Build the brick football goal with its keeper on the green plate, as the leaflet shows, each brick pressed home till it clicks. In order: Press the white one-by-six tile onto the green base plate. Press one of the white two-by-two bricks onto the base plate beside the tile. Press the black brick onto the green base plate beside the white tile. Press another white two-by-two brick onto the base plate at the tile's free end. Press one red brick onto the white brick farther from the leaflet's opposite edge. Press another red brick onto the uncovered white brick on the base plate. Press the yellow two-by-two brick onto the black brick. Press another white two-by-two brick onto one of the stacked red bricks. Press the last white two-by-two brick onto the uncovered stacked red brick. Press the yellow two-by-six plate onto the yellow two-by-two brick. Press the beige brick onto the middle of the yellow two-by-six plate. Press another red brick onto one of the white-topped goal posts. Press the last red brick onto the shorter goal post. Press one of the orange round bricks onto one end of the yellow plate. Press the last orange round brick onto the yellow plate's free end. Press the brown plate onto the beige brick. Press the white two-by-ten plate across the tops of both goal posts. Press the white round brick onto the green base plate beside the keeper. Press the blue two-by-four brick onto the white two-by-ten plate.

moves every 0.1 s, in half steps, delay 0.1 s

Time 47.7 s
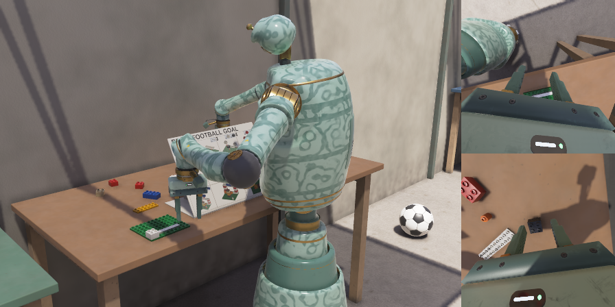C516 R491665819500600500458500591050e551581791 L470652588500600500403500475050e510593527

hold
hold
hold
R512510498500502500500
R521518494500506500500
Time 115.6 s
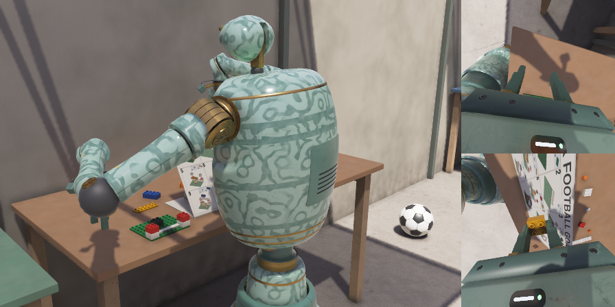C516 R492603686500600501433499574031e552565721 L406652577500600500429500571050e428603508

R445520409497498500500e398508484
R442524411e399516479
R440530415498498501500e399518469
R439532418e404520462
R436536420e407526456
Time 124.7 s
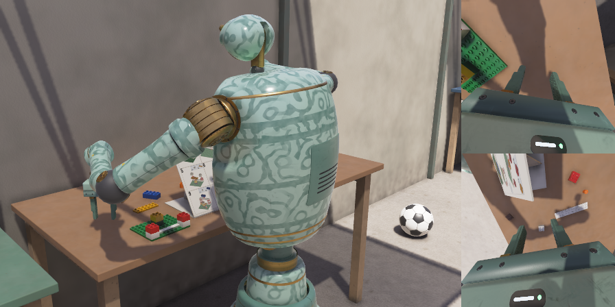C516 R534616754500600499429501570051e592568713 L398665619500600500400500506050e425613551

R518592556
R515598546
R511600536
R507590524
R505574514
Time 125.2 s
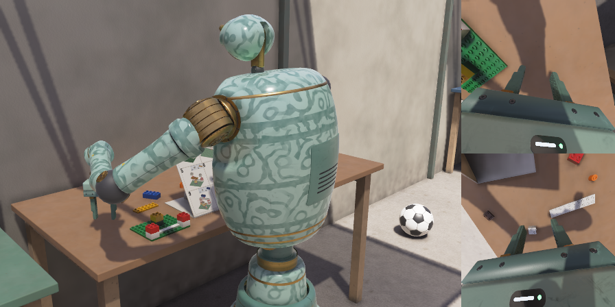C516 R538642767500600499429501570051e585573716 L398665619500600500400500506050e425613551

R505554507
R504534502
R503516500
R500504500
hold
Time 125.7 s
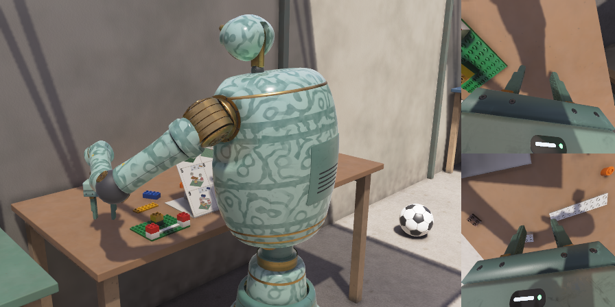C516 R538652768500600500429500570051e584576716 L398665619500600500400500506050e425613551

hold
hold
B502500494
B505499484
B508498473
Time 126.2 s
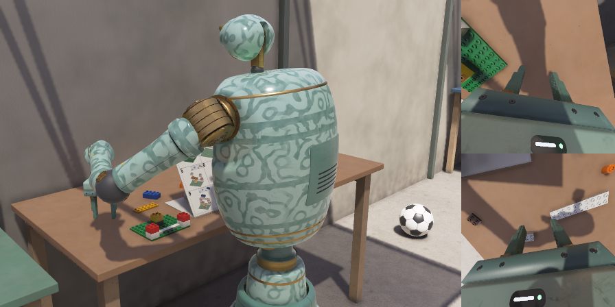C516 R541652769500600500431500572051e586576716 L398665622500600500400500508050e423613554

B511498463
B514497453
B516496444
B518496437
B520496431
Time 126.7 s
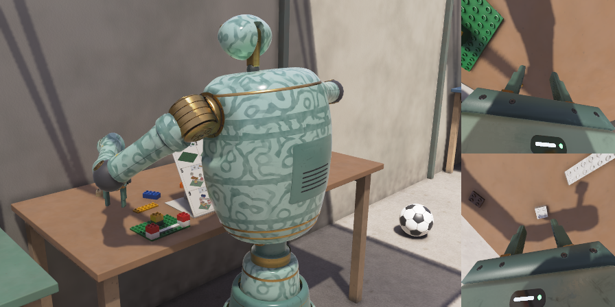C516 R571652771500600500445500584051e605576711 L402665654500600500404500527050e415613583

B522495427
B522494424
B522494423
B522495423
B522495425
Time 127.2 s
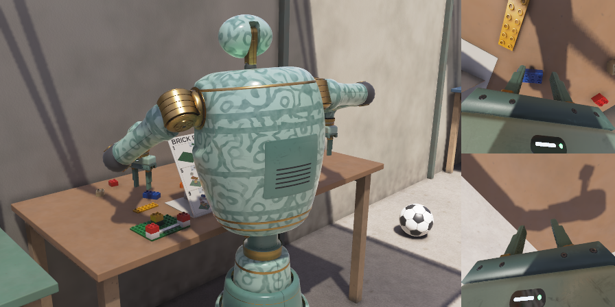C516 R616653763500600500472500596051e631576696 L421665700500600500416500553050e412612628

B521495429
B519495435
B517496442
B515497450
R499498498 B512498458
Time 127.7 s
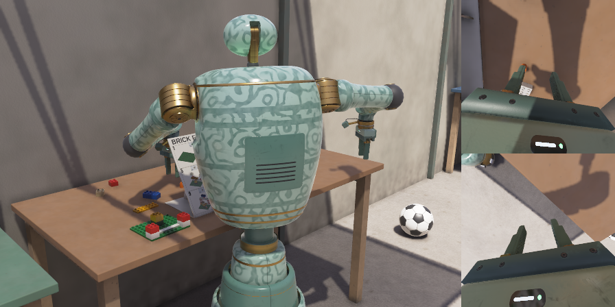C516 R651653748500600500496500600051e648576678 L446665732500600500431500572050e420612665

B509498469
B506499480
B503500491
hold
hold
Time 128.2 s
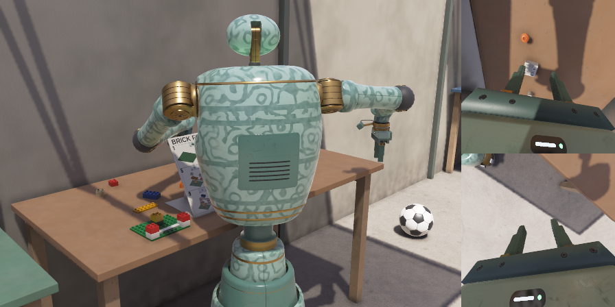C516 R659653741500600500502500600051e653576673 L454665741500600500436500577050e424612674

hold
hold
L512510498500506500500
L523522495500510500500
L523526495500510500500
